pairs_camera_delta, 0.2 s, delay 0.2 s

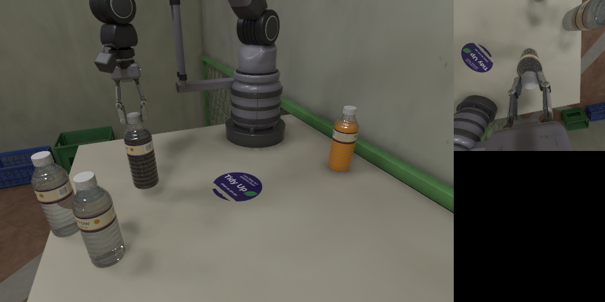R -193 -75 557, 2 89 46, -96 15 -25, 29. Camera 1142, -2 -88 -47

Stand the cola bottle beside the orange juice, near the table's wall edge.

position x=+13 y=-3 z=-1 grip=-29
